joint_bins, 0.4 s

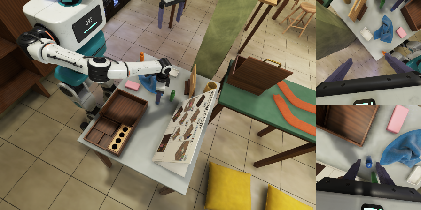R joints 93 0 -110 54 -76 75 35, 557 -7 90, 0 0 -100, -28 96 0, 60. L joints 139 55 -122 94 116 -98 3, 440 340 339, 0 0 -100, -50 -87 0, 128. Torso joints 386. Base. Camera 712 -567 935, -13 50 -86, 91 41 10

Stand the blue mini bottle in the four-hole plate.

122 126 126 124 126 124 127 120 128 128 128 128 128 128 128 255 128 128 128 128
